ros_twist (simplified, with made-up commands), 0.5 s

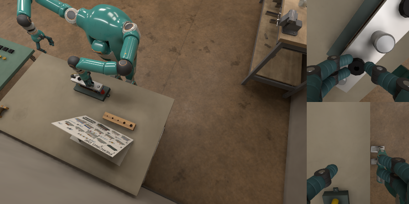R 290 -373 1068, 0 0 -100, -100 0 0, 62, tips 0 -40 145, 12 39 147, -12 39 147. L 412 53 1003, -1 3 -100, -82 -58 -1, 18, tips 0 18 145, 12 -16 146, -12 -19 146. Base. Camera 780 715 1983, -36 -17 -92, -37 93 -2

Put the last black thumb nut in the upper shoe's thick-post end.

right_twist: {linear: {x: 0.000, y: 0.000, z: 0.000}, angular: {x: 0.00, y: 0.00, z: 0.00}}
right_gripper: {position: 0.063}
right_thumb: {thumb_x: 0.000, thumb_y: 0.000, thumb_z: 0.000}
right_index: {index_x: 0.000, index_y: 0.000, index_z: 0.000}
right_middle: {middle_x: 0.000, middle_y: 0.000, middle_z: 0.000}
left_twist: {linear: {x: -0.005, y: 0.003, z: -0.002}, angular: {x: 0.01, y: -0.01, z: -2.22}}
left_gripper: {position: 0.003}
left_thumb: {thumb_x: 0.000, thumb_y: 0.000, thumb_z: 0.000}
left_index: {index_x: 0.000, index_y: 0.000, index_z: 0.000}
left_middle: {middle_x: 0.000, middle_y: 0.000, middle_z: 0.000}
cmd_vel: {linear: {x: 0.000, y: 0.000}, angular: {z: 0.000}}
